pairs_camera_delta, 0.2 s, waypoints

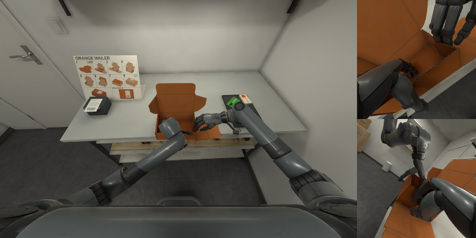R 123 56 693, -46 53 71, -88 -33 -33, 14, tips 17 31 124, 25 62 124, 6 61 124, -14 62 121. L -23 92 692, -1 69 72, 1 72 -69, 77, tips 16 0 124, 28 -93 124, 6 -94 125, -17 -93 121. Base. Head 0 52. Camera 1444, 0 -62 -79

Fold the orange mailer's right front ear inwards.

R: position x=-31 y=-2 z=+2 rotation rx=+0.0 ry=+1.1 rz=-3.4 grip=-1 thumb thumb_x=+0 thumb_y=+1 thumb_z=-1 middle middle_x=+0 middle_y=+1 middle_z=+0 ring ring_x=+0 ring_y=+0 ring_z=+0 | L: position x=-1 y=+8 z=+9 rotation rx=-2.5 ry=+0.4 rz=+0.2 grip=+7 thumb thumb_x=+0 thumb_y=+0 thumb_z=+0 index index_x=+0 index_y=+0 index_z=+0 middle middle_x=+0 middle_y=-13 middle_z=+1 ring ring_x=+0 ring_y=+0 ring_z=+0 | base forward=+0 left=+0 turn_left=+0.0 | head pan=+0.0 tilt=-0.1
